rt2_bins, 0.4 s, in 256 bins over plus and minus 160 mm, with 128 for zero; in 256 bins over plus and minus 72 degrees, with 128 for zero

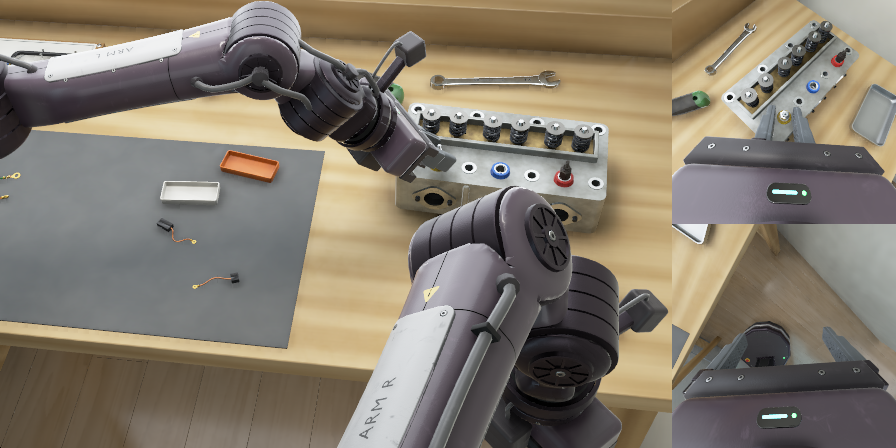R 565 -242 166, 0 0 -100, 0 -100 0, 110. L 777 104 84, 66 -12 -74, -17 -99 1, 24. Camera 286 -410 875, 34 51 -79, 80 -60 -4

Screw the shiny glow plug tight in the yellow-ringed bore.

0 128 128 128 128 128 128 0 130 126 128 128 128 187 200
